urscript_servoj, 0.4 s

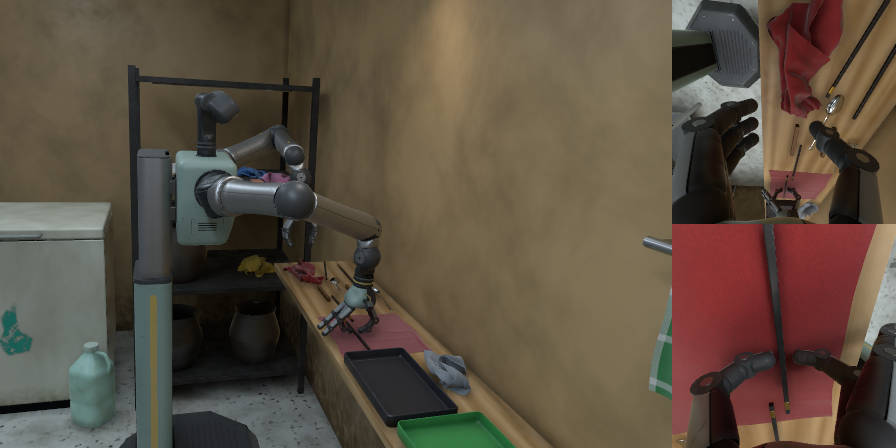R joints 115 66 -134 102 -72 9 -59, 446 -447 5, -9 0 -100, -100 -3 9, 18, tips 0 -19 129, 23 101 131, 0 17 131, -23 101 130. L joints 114 30 -100 128 -70 16 11, 395 56 145, 1 -14 -99, 100 2 1, 59, tips 0 39 145, 23 -38 146, 0 -38 147, -23 -37 147. Torso joints 711. Base. Camera -91 -1903 691, 29 93 -23, 96 -29 6
servoj([2.0144, 1.1530, -2.3381, 1.7785, -1.2592, 0.1486, -1.0306]) # right
rq_move(219) # right
set_thumb([0.000, -0.019, 0.129]) # right
set_index([0.023, 0.101, 0.131]) # right
set_middle([0.000, 0.017, 0.131]) # right
set_ring([-0.023, 0.101, 0.130]) # right
servoj([1.9920, 0.5277, -1.7448, 2.2374, -1.2293, 0.2754, 0.1973]) # left
rq_move(135) # left
set_thumb([0.000, 0.039, 0.145]) # left
set_index([0.023, -0.038, 0.146]) # left
set_middle([0.000, -0.038, 0.147]) # left
set_ring([-0.023, -0.037, 0.147]) # left
set_torso([0.711])
set_base([0.000, 0.000, 0.0000])

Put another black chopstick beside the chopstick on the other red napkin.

servoj([2.0245, 1.1537, -2.3332, 1.7809, -1.2723, 0.1539, -1.0300]) # right
set_thumb([0.000, -0.018, 0.129]) # right
set_index([0.023, 0.103, 0.129]) # right
set_middle([0.000, 0.017, 0.130]) # right
set_ring([-0.023, 0.103, 0.129]) # right
rq_move(134) # left
set_middle([0.000, -0.037, 0.147]) # left
